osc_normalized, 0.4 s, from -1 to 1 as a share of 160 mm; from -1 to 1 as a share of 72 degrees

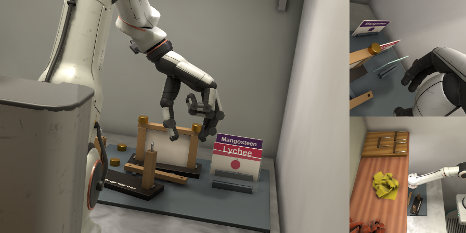R 614 -140 158, -24 -13 -96, 36 -93 3, 48, tips 22 30 177, 34 102 178, 9 98 178, -14 57 94, -30 56 85. Base. Camera -702 -247 563, 96 11 -27, 14 -98 12

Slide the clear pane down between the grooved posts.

[0.115, -0.178, -0.022, 0.023, -0.045, 0.216, 0.65, 0.000, 0.049, 0.001, 0.001, -0.051, 0.001, 0.000, -0.031, 0.001, 0.000, 0.000, 0.000, 0.000, 0.000, 0.000, 0.000, 0.000, 0.000]
